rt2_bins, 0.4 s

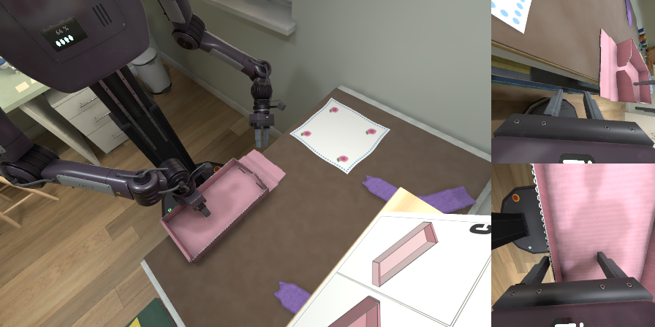R 304 -49 27, 0 0 -100, 100 0 0, 93. L 273 292 -12, 50 -56 -66, 0 -76 64, 40. Base. Camera 701 -61 736, -46 28 -84, 68 72 -14

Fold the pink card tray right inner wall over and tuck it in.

0 135 128 127 129 128 127 79 137 111 125 128 128 128 163 128 128 128
